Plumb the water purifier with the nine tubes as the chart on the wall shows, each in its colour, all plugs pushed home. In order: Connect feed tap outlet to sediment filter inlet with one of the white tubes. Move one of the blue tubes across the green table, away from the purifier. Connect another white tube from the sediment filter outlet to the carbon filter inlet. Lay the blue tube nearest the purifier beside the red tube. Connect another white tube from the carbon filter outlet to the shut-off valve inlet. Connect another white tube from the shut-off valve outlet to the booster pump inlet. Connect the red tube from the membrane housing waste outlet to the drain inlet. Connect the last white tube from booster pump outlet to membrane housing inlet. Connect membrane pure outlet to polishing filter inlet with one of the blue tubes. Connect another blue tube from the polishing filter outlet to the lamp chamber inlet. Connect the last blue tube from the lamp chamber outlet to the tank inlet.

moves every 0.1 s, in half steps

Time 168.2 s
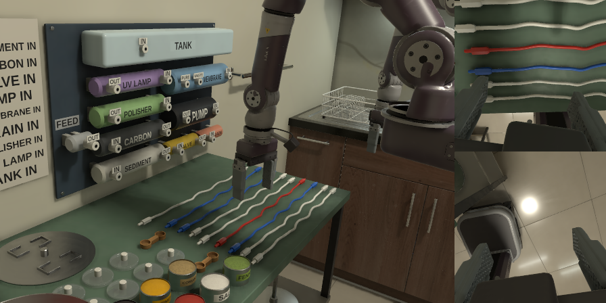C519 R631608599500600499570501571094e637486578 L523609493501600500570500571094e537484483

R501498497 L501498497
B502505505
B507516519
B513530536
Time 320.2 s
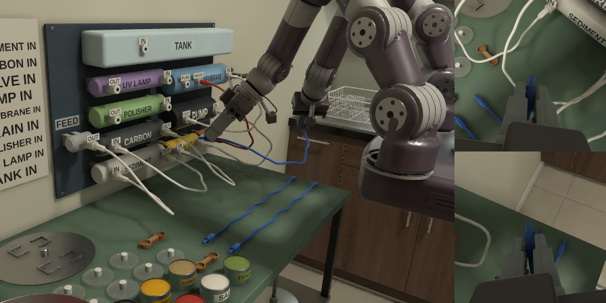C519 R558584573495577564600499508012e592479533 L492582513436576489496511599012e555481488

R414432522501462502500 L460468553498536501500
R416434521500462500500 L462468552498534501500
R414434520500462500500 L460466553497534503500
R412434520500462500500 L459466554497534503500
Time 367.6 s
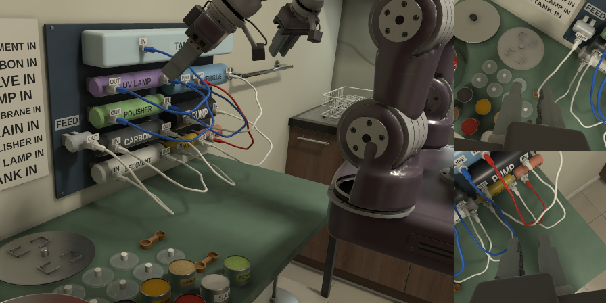C519 R532530543465576555584500554021e612463487 L476536452436576509514500599021e562463406

done
